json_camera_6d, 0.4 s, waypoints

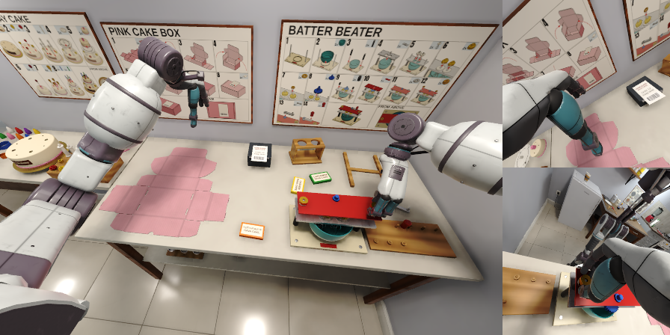R 414 124 644, -1 67 74, -44 66 -61, 26, tips 21 35 153, 34 82 155, 9 81 155. L -199 -212 746, 0 68 73, -12 72 -68, 119, tips 21 13 152, 30 -130 154, 6 -130 154. Base. Camera 748, 0 -68 -73
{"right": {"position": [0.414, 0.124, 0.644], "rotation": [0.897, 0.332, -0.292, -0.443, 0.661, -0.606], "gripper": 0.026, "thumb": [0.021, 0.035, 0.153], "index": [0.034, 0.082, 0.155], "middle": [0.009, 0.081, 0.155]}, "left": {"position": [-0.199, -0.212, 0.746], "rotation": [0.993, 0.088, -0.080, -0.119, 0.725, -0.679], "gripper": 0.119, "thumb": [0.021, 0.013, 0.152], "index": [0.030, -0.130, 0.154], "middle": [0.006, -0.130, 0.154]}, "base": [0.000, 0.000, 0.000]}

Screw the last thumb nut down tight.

{"right": {"position": [0.414, 0.124, 0.644], "rotation": [0.981, 0.139, -0.137, -0.195, 0.721, -0.665], "gripper": 0.007, "thumb": [0.022, 0.045, 0.152], "index": [0.033, 0.075, 0.154], "middle": [0.009, 0.074, 0.153]}, "left": {"position": [-0.199, -0.211, 0.746], "rotation": [0.993, 0.087, -0.081, -0.119, 0.725, -0.679], "gripper": 0.119, "thumb": [0.021, 0.013, 0.152], "index": [0.030, -0.130, 0.154], "middle": [0.006, -0.130, 0.154]}, "base": [0.000, 0.000, 0.000]}
